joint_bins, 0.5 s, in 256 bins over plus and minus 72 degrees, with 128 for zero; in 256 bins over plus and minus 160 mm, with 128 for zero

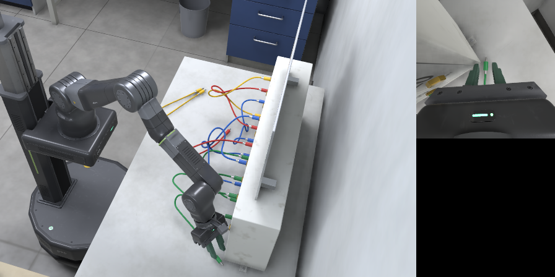R joints 24 63 52 -3 39 5, 736 -379 863, 41 -21 -89, -47 -89 0, 29. Torso joints 430. Base. Camera 805 -1040 2190, -13 64 -76, 96 27 6

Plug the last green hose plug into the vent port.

128 131 126 128 128 128 68 128 128 128 128
